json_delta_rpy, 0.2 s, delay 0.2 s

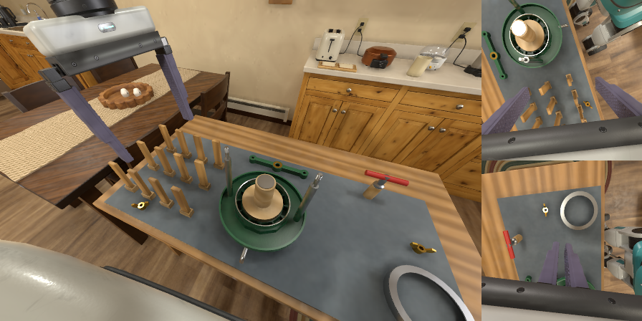R 380 -330 313, 0 0 -100, -93 36 0, 12. L 346 243 335, 0 -17 -99, -95 30 -5, 128. Base. Head 17 46. Camera 147 24 520, 67 21 -72, 29 -96 0

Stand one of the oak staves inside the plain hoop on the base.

{"left": {"position": {"x": -1.0, "y": 5.7, "z": -1.7}, "rotation": {"roll": 2.7, "pitch": 0.1, "yaw": 2.9}}}
